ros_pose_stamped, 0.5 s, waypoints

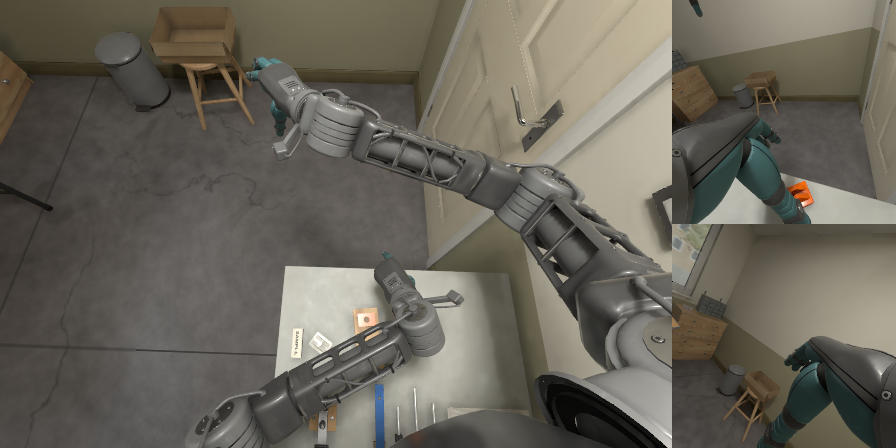R 661 -129 363, 53 17 -83, 84 -1 54, 96, tips 15 -12 123, 21 106 124, 4 106 125, -13 107 122. L 270 -241 100, 4 -34 -94, -100 -8 -1, 72, tips 15 12 123, 15 -106 124, 6 -44 74, -10 -40 66. Base. Camera 208 -28 844, 31 -18 -93, -50 -87 0
right_pose: {position: {x: 0.6609, y: -0.1294, z: 0.3628}, orientation: {x: 0.663, y: 0.690, z: 0.255, w: 0.139}}
right_gripper: {position: 0.0960}
right_thumb: {thumb_x: 0.0149, thumb_y: -0.0120, thumb_z: 0.1231}
right_index: {index_x: 0.0211, index_y: 0.1056, index_z: 0.1242}
right_middle: {middle_x: 0.0040, middle_y: 0.1063, middle_z: 0.1253}
right_ring: {ring_x: -0.0125, ring_y: 0.1067, ring_z: 0.1216}
left_pose: {position: {x: 0.2701, y: -0.2410, z: 0.0999}, orientation: {x: 0.724, y: -0.666, z: 0.132, w: 0.116}}
left_gripper: {position: 0.0718}
left_thumb: {thumb_x: 0.0151, thumb_y: 0.0123, thumb_z: 0.1230}
left_index: {index_x: 0.0153, index_y: -0.1056, index_z: 0.1237}
left_middle: {middle_x: 0.0064, middle_y: -0.0435, middle_z: 0.0742}
left_ring: {ring_x: -0.0098, ring_y: -0.0403, ring_z: 0.0663}
base: {forward: 0.0000, left: 0.0000, turn_left: 0.000}

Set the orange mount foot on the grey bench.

right_pose: {position: {x: 0.6610, y: -0.1295, z: 0.3629}, orientation: {x: 0.665, y: 0.689, z: 0.255, w: 0.134}}
left_pose: {position: {x: 0.2694, y: -0.2407, z: 0.0591}, orientation: {x: 0.725, y: -0.667, z: 0.131, w: 0.117}}
left_gripper: {position: 0.0463}
left_thumb: {thumb_x: 0.0153, thumb_y: -0.0046, thumb_z: 0.1228}
left_index: {index_x: 0.0154, index_y: -0.0862, index_z: 0.1197}
left_middle: {middle_x: 0.0064, middle_y: -0.0434, middle_z: 0.0747}
left_ring: {ring_x: -0.0098, ring_y: -0.0398, ring_z: 0.0665}
